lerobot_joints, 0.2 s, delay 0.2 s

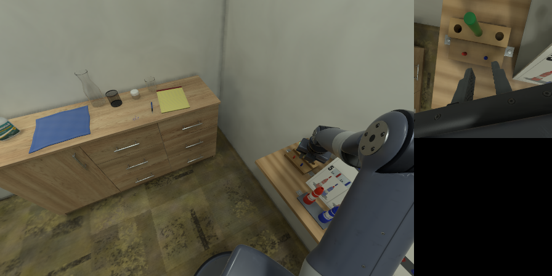R joints -11 46 82 -9 34 -161, 616 86 102, 34 -2 -94, -4 -100 1, 30. Torso joints 549. Base. Camera 5 199 732, 54 38 -75, 58 -81 0
{"j1.pos": -10.6, "j2.pos": 45.7, "j3.pos": 81.7, "j4.pos": -8.5, "j5.pos": 33.7, "j6.pos": -160.7, "grip.pos": 28, "t1.pos": 549.4, "forward.pos": 0.0, "left.pos": 0.0, "turn_left.pos": 0.0}

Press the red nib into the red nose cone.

{"j1.pos": -13.1, "j2.pos": 54.0, "j3.pos": 71.7, "j4.pos": -7.6, "j5.pos": 34.3, "j6.pos": -162.7, "grip.pos": 28, "t1.pos": 549.4, "forward.pos": 0.1, "left.pos": 0.2, "turn_left.pos": 0.0}
